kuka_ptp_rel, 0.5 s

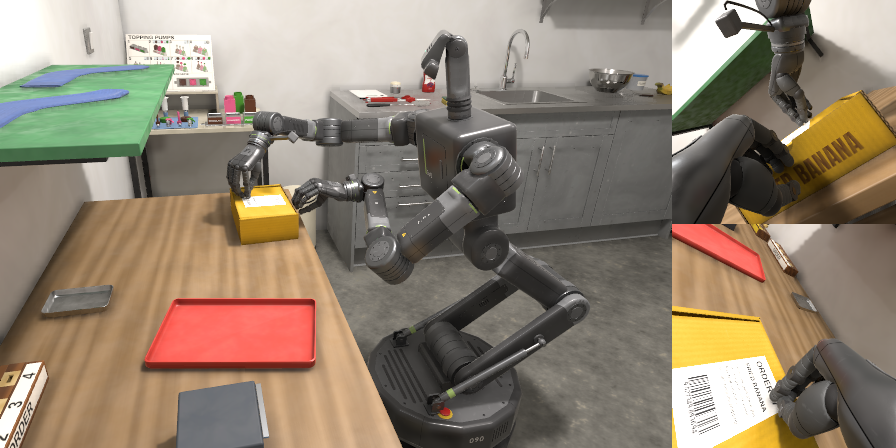R joints 87 39 -64 87 82 -60 -6, 627 -120 89, 11 13 -99, 65 74 17, 0, tips 10 44 119, 21 47 125, 3 51 125, -13 50 122, -28 53 109. L joints 57 -2 -83 108 -43 -104 72, 480 -99 49, 76 4 -64, -64 -4 -77, 16, tips 15 -31 125, 21 -62 125, 4 -62 125, -12 -63 121, -27 -65 110. Torso joints 169. Base. Camera 683 1194 595, -21 -88 -42, -97 23 2

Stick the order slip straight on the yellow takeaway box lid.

R: PTP_REL {A1 -1.13, A2 3.61, A3 0.41, A4 7.34, A5 -1.36, A6 -0.18, A7 4.30}
R: SET_thumb({thumb_x 0.9, thumb_y -0.5, thumb_z -0.7})
L: PTP_REL {A1 0.01, A2 -0.02, A3 -0.03, A4 0.08, A5 -0.05, A6 -0.08, A7 -0.05}
L: GRIP(16.6)
